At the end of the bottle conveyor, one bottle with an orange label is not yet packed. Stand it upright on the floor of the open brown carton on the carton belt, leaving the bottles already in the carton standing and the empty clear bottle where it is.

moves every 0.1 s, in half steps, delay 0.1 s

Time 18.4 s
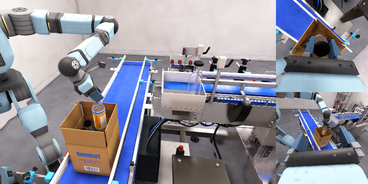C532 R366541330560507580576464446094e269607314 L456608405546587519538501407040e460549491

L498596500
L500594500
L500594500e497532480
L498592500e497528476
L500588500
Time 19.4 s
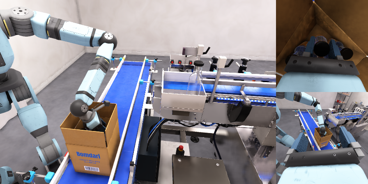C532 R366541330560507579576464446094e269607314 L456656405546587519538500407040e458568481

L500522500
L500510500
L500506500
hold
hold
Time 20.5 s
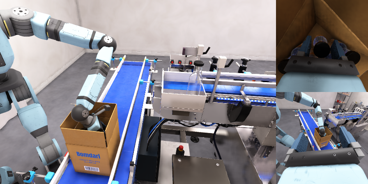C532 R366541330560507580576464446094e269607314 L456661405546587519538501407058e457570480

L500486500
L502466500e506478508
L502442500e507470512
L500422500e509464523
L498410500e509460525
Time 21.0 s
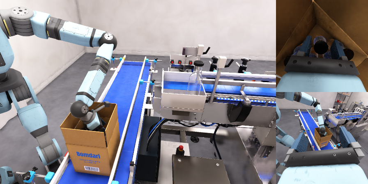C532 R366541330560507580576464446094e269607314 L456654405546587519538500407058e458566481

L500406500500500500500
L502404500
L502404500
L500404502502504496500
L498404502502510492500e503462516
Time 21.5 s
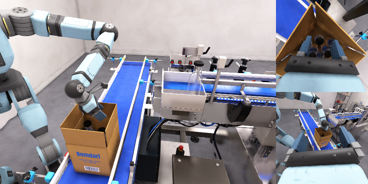C532 R366541330560507580576464446094e269607314 L456627405546587519537500407058e460556488

L492408508503514488500
L481416513505518486500
L475432519505516486500
L475448519505512490500
L481470515502508494500
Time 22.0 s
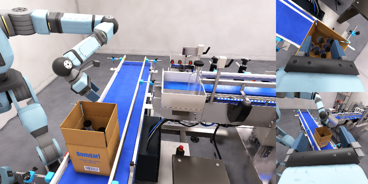C532 R366541330560507580576464446094e269607314 L452603408557581514524499403058e460548494

L492488508
hold
hold
hold
hold
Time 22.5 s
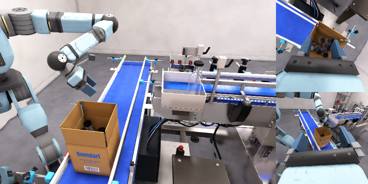C532 R366541330560507580576464446094e269607314 L450599410560579513521500402058e460547496

hold
hold
hold
hold
hold
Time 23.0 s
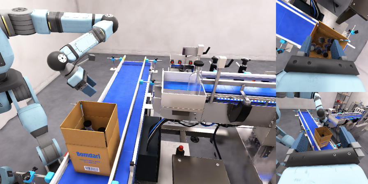C532 R366541330560507580576464446094e269607314 L450599410560579513521500402058e460547495

done
